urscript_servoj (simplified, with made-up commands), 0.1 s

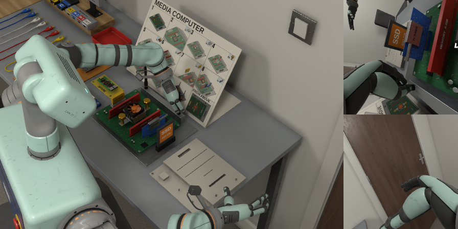R joints 1 14 -12 143 11 -72 111, 440 -177 257, 72 60 -34, 67 -74 11, 81, tips 13 -10 103, 18 89 104, 3 90 105. L joints 45 60 -48 68 136 -69 -91, 536 333 63, 37 -5 -93, 14 99 0, 6, tips 21 -33 103, 19 -52 105, 3 -52 106. Torso joints 291. Base. Camera -85 -733 1306, 34 61 -72, 88 -48 1
right: servoj([0.0101, 0.2376, -0.2080, 2.5006, 0.1866, -1.2511, 1.9412])
right: rq_move(0)
right: set_thumb([0.013, -0.010, 0.103])
right: set_index([0.018, 0.089, 0.104])
right: set_middle([0.003, 0.090, 0.105])
left: servoj([0.7791, 1.0546, -0.8435, 1.1846, 2.3673, -1.2077, -1.5887])
left: rq_move(235)
left: set_thumb([0.021, -0.033, 0.103])
left: set_index([0.019, -0.052, 0.105])
left: set_middle([0.003, -0.052, 0.106])
set_torso([0.291])
set_base([0.000, 0.000, 0.0000])

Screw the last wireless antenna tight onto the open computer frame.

right: servoj([0.0094, 0.2377, -0.2080, 2.5016, 0.1866, -1.2511, 1.9412])
left: servoj([0.7802, 1.0530, -0.8431, 1.1841, 2.3635, -1.2123, -1.5855])
left: rq_move(174)
left: set_thumb([0.013, -0.019, 0.104])
left: set_index([0.019, -0.060, 0.105])
left: set_middle([0.003, -0.058, 0.106])
set_base([0.000, 0.000, -0.0002])
